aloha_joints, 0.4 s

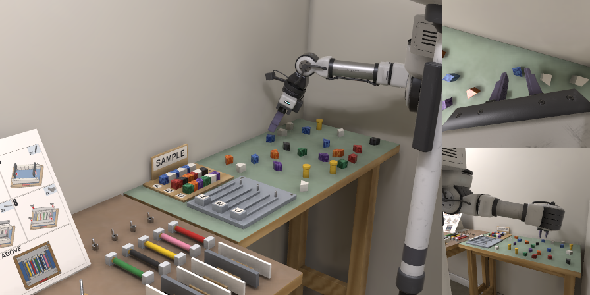R joints 60 80 -90 95 -97 66 -9, 834 -47 54, 31 29 -91, 69 -73 1, 35. Torso joints 621. Base. Camera -589 1162 701, 76 -54 -36, -57 -82 1
[1.041, 1.389, -1.567, 1.650, -1.689, 1.157, -0.165, 0.32, 0.621, 0.000, 0.000, 0.000]

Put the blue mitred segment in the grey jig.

[1.035, 1.382, -1.574, 1.644, -1.697, 1.149, -0.165, 0.32, 0.621, 0.000, 0.000, 0.000]
